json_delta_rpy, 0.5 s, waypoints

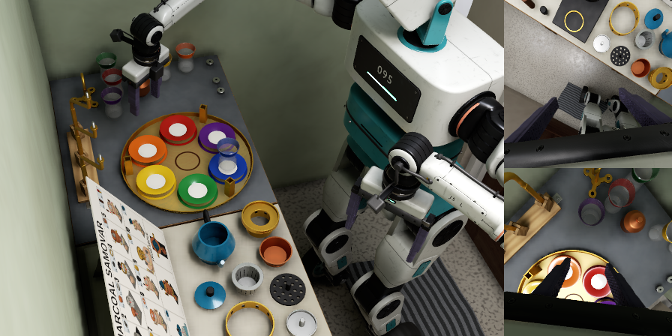R 502 -477 120, 4 -12 -99, -91 -42 2, 73. L 300 240 258, 0 0 -100, 43 -90 0, 128. Base. Camera 957 722 1352, -36 -53 -76, -86 51 5

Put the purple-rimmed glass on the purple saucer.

{"right": {"position": {"x": 54.4, "y": -94.7, "z": -5.7}, "rotation": {"roll": -3.5, "pitch": -2.3, "yaw": -8.6}}, "left": {"position": {"x": 0.0, "y": 0.0, "z": 0.1}}}
